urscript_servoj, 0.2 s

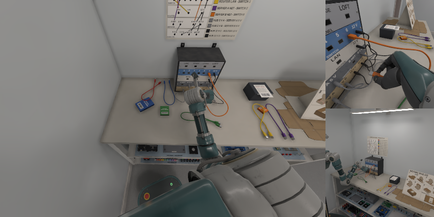R joints 4 14 13 113 -31 -90 100, 474 -438 92, 55 -22 -81, -31 -95 4, 1, tips 17 35 124, 16 58 126, 7 45 63, -11 43 56, -22 42 51. Torso joints 723. Base. Camera 119 -31 633, 53 -21 -82, -37 -93 0
servoj([0.0700, 0.2385, 0.2283, 1.9777, -0.5407, -1.5794, 1.7443])
rq_move(251)
set_thumb([0.017, 0.035, 0.124])
set_index([0.016, 0.058, 0.126])
set_middle([0.007, 0.045, 0.063])
set_ring([-0.011, 0.043, 0.056])
set_little([-0.022, 0.042, 0.051])
set_torso([0.723])
set_base([0.000, 0.000, 0.0000])

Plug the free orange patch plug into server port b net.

servoj([0.1986, 0.2450, 0.2316, 1.8641, -0.5652, -1.6504, 1.7339])
rq_move(255)
set_thumb([0.018, 0.050, 0.119])
set_index([0.018, 0.042, 0.120])
set_middle([0.007, 0.045, 0.062])
set_little([-0.021, 0.041, 0.051])
